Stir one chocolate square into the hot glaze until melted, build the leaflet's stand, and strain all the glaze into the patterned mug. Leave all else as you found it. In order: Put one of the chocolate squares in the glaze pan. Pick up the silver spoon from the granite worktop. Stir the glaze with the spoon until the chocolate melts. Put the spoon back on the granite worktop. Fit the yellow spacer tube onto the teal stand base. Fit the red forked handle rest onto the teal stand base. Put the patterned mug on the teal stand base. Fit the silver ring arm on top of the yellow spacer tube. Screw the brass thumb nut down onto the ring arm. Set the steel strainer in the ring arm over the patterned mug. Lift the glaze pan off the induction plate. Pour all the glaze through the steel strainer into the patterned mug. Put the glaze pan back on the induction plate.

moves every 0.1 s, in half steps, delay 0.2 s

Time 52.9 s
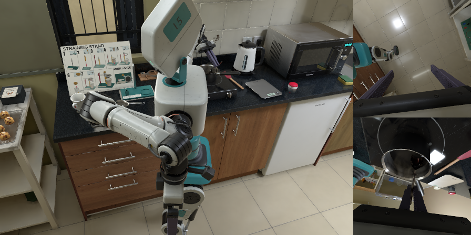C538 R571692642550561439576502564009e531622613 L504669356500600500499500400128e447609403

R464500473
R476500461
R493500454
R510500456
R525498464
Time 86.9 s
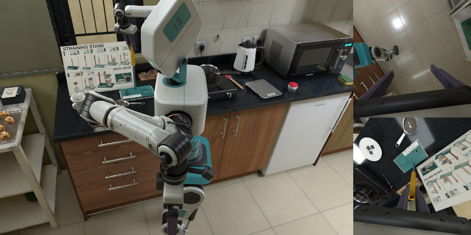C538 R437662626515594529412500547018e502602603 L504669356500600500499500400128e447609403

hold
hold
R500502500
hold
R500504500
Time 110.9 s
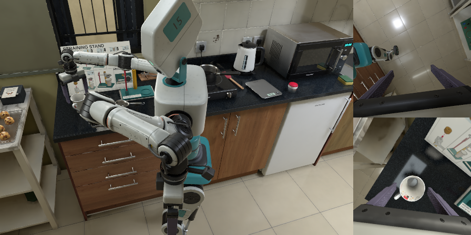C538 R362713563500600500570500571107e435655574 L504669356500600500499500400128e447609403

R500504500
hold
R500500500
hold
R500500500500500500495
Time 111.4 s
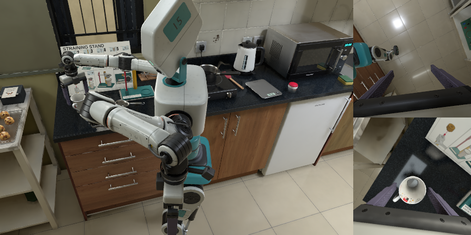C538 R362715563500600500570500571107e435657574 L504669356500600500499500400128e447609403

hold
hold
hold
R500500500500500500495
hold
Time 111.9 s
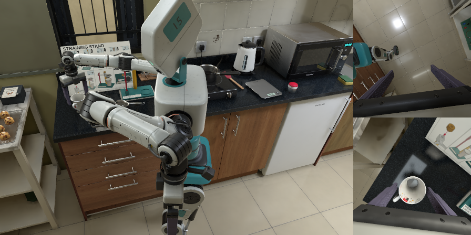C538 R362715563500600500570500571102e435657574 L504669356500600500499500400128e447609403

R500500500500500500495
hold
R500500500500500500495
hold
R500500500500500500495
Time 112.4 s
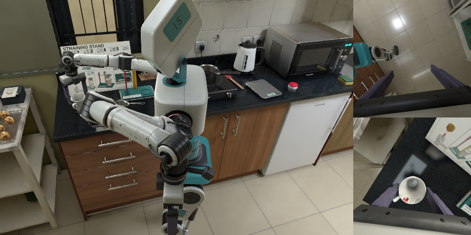C538 R362715563500600500570500571087e435657574 L504669356500600500499500400128e447609403

hold
R500500500500500500495
hold
hold
hold
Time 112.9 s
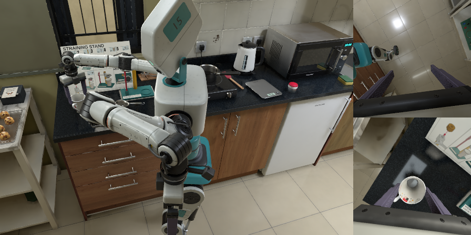C538 R362715563500600500570500571084e435657574 L504669356500600500499500400128e447609403

R506488501
R514476500500496500500
R536462501500490500500
R563452501500482500500
R585454504498476500500
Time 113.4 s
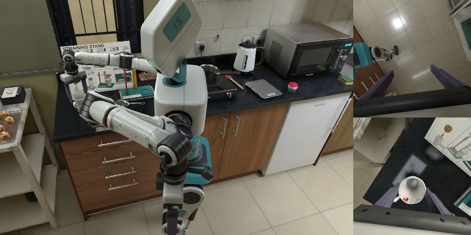C538 R364712563500600500569500573083e436657576 L504669356500600500499500400128e447609403

R598460504498472498500
R604464505499470496500
R606468507499470496500
R607472511500470498500e564494564
R607476515500470498500e567494559
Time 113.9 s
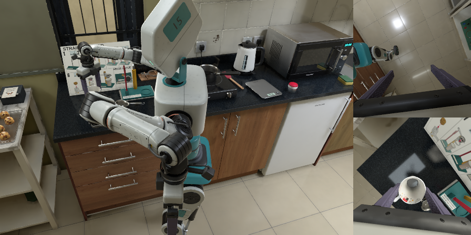C538 R388701564499600501549500587083e449658597 L504669356500600500499500400128e447609403

R608480521498468498500e573492556
R607484527499468496500
R604490533499470496500
R601494540500468498500
R596500551500468498500
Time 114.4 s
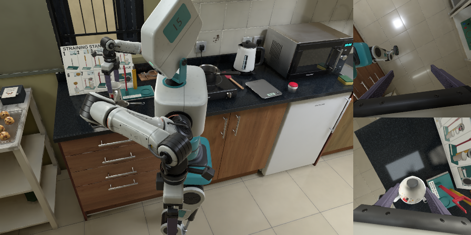C538 R417696570499600500522500598083e469656613 L504669356500600500499500400128e447610403

R591506559500468498500
R581508569500468498500
R570512579500468498500
R559514588500468498500
R548518594500468500500
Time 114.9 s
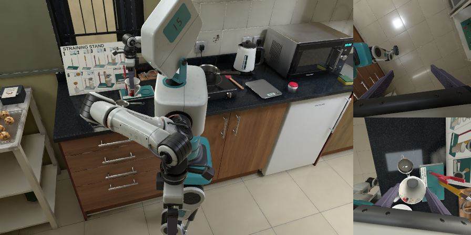C538 R444698588500600500488500599083e506652624 L504669356500600500499500400128e447610403

R538518596500470500500
R531518588502474500500
R522512568502480500500
R514508542502486500500
R507504521
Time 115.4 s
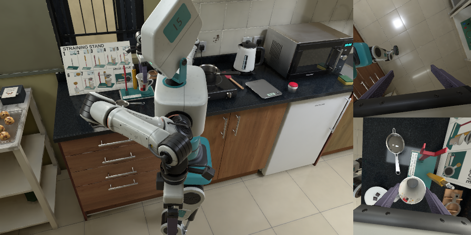C538 R453702611500600500465500594083e526648621 L504669356500600500499500400128e447610403

hold
hold
hold
hold
R500504498
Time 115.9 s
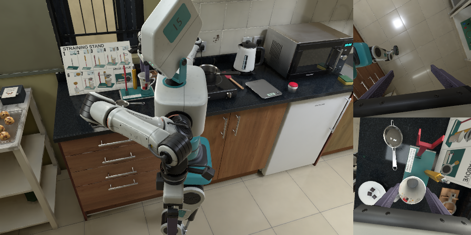C538 R455703615500600500461500592083e529647620 L504669356500600500499500400128e447610403

R500512498498498500500
R502522500
R502528500498500498500
R500524500
R500518500
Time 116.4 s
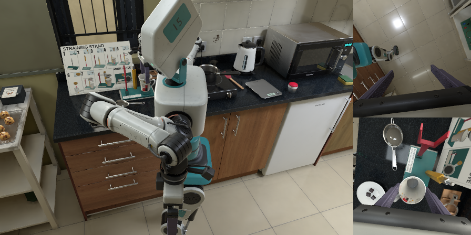C538 R455707615500600499460501592083e529647620 L504669356500600500499500400128e447610403

R500510500
R500506500500500500525
hold
R500502500
hold
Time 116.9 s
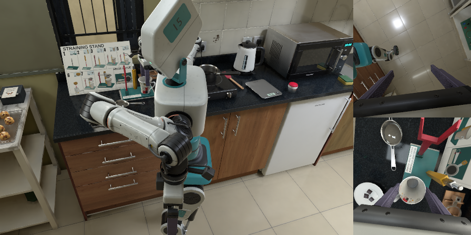C538 R455711614501600499460501592084e529646620 L504669356500600500499500400128e447610403

hold
hold
hold
hold
R500488500
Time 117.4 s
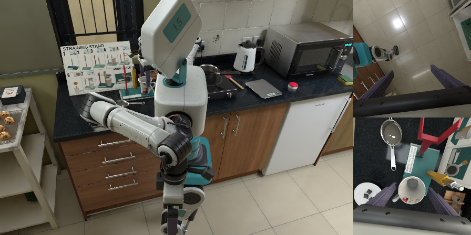C538 R455711614501600499460501592108e529646620 L504669356500600500499500400128e447610403

R500474502
R504458512500500502500
R508450525499500504460
R517456548497500507460
R522472570497500508460e535502489
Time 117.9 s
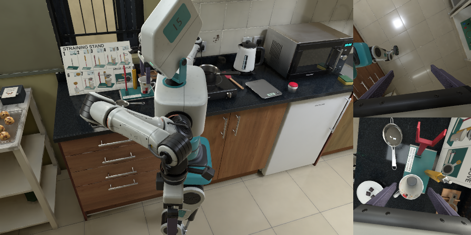C538 R455704616499600499460501592108e530646620 L504669356500600500499500400128e447610403

R520488584495502511500e531504489
R513502591496502513460e521506493
R501512589496502513471
R488522585496502513500
R475532578498500512500
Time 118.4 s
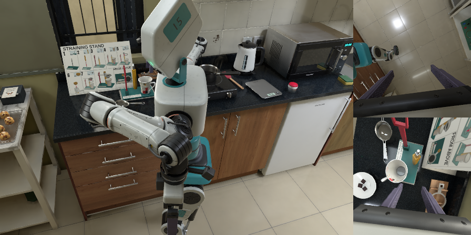C538 R460699637489599494461501592054e537647618 L504669356500600500499500400128e447609403

R466536572498500512500
R459540567497502510500
R455542565497502510500
R454542561499502510500
R457540555499502510500
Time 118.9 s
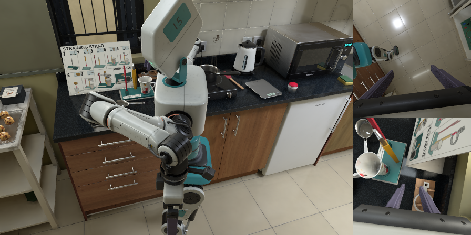C538 R452708657478597490462501592050e529649620 L504669356500600500499500400128e447609403

R468530541499500506500
R478520527501500504500
R490510512
R496502503
hold
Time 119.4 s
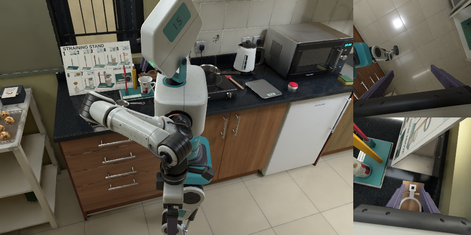C538 R444717669472595488462500593050e515652623 L504669356500600500499500400128e447609403

hold
hold
R500508500500500500492
R498520502
R498534502
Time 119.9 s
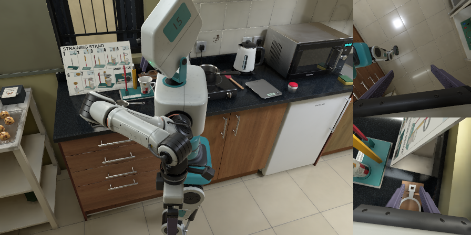C538 R443717669472595489463500593050e515652623 L504669356500600500499500400128e447609403

R498544502498498500500
R500542502
R500536502500500502500
R500524500
R500512500
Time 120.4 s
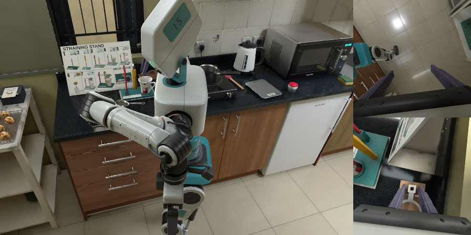C538 R443727670472595488462501592042e513652623 L504669356500600500499500400128e447609403

hold
hold
hold
R500500500500500500460
R500500500500500500460
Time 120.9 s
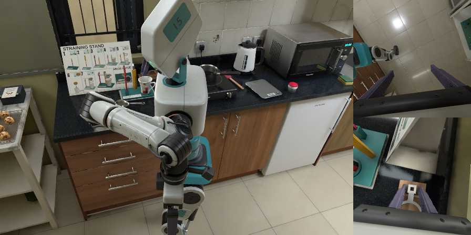C538 R443729670471595488462500592042e513653623 L504669356500600500499500400128e447609403

R500500500500500500460
hold
hold
R500500500500500500475
hold
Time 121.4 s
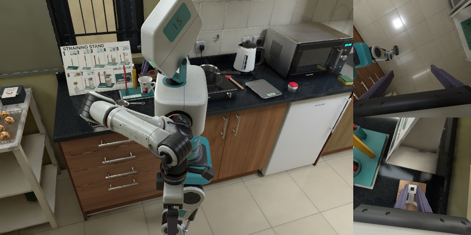C538 R443729670471595488462500592025e513653623 L504669356500600500499500400128e447609403

hold
hold
hold
hold
hold
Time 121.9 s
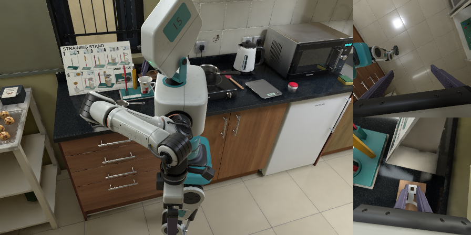C538 R443729670471595488462500592025e513653623 L504669356500600500499500400128e447609403

R500488498
R499472496500502500500
R500450484500510500500
R498434472500520500500e542494498
R496424458500528500500
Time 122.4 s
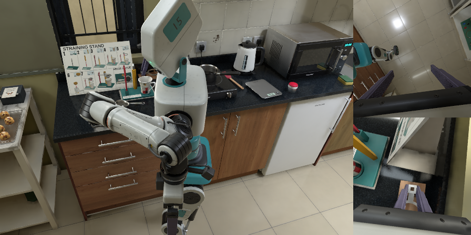C538 R443723668471595489465500594025e516651623 L504669356500600500499500400128e447609403

R495422448500534500500
R496422444500538498500
R496422444498538500500
R496422444498538500500
R496422442498538500500e512496496
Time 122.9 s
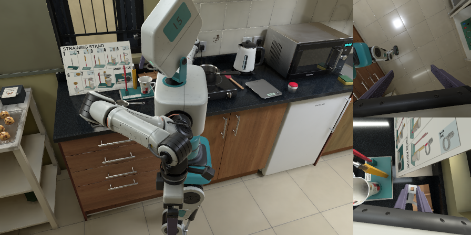C538 R442704656469595499493499600025e527649621 L504669356500600500499500400128e447609403

R494422442498538500500e498500500
R494422444498538500500e486502504
R496426446498538500500
R497432450498536500500
R497450462498526498500
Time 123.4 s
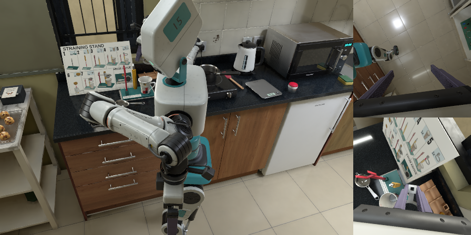C538 R441682641470595510529500596025e529648620 L504669356500600500499500400128e447609403

R499468476500516498500
R498486488500508500500
R499496496
hold
hold
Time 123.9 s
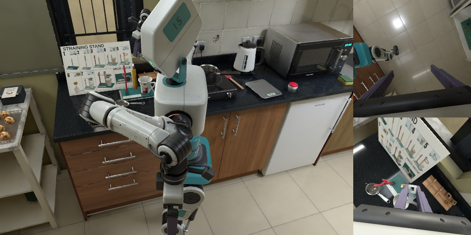C538 R440672633472595515546500589025e523648622 L504669356500600500499500400128e447609403

hold
R497502496
R497506490
R491512483
R489516479
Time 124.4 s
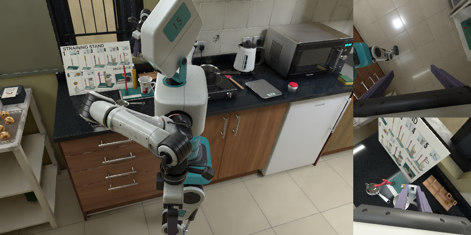C538 R440673632472595515546500589025e523648622 L504669356500600500499500400128e447609403

R488518475
R488518475
R488518475498500500500
R489520479
R492520487
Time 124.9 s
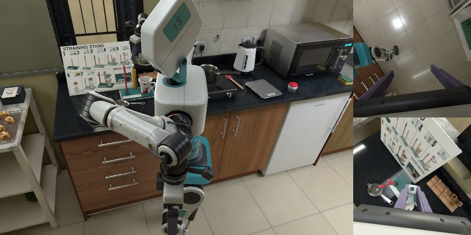C538 R437677627472595515546500589025e522648622 L504669356500600500499500400128e447609403

R497518492
R500518498
R500516500
R500512500
R500508500
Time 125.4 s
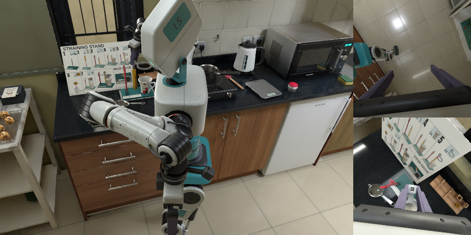C538 R435683624472595514546500589025e523647622 L504669356500600500499500400128e447609403

hold
hold
hold
R502500500
hold
